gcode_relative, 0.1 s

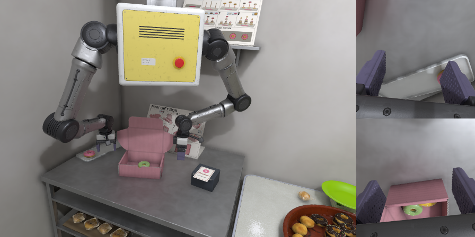R 134 -146 139, 0 0 -100, -97 23 0, 94. L 285 259 104, 10 0 -100, -5 100 0, 78. Base. Camera -911 87 722, 92 -18 -34, -17 -98 5

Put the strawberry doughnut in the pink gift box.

T2 G91 G1 X12.1 Y22.7 Z-1.5 A-0.1 B0.0 C1.7 S79.6
